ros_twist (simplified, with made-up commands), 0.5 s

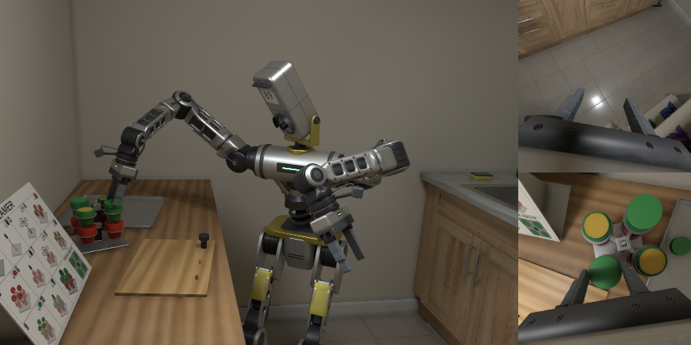R 426 -498 157, 27 -19 -94, -56 -83 0, 57. L 572 298 179, 11 58 -81, 98 -19 0, 72. Base. Camera 1516 439 607, -90 -36 -24, -38 92 4

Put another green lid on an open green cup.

right_twist: {linear: {x: 0.001, y: 0.000, z: -0.004}, angular: {x: 0.00, y: -0.01, z: 0.00}}
right_gripper: {position: 0.074}
left_twist: {linear: {x: 0.000, y: 0.000, z: 0.000}, angular: {x: 0.00, y: 0.00, z: 0.00}}
left_gripper: {position: 0.072}
cmd_vel: {linear: {x: 0.000, y: 0.000}, angular: {z: 0.000}}
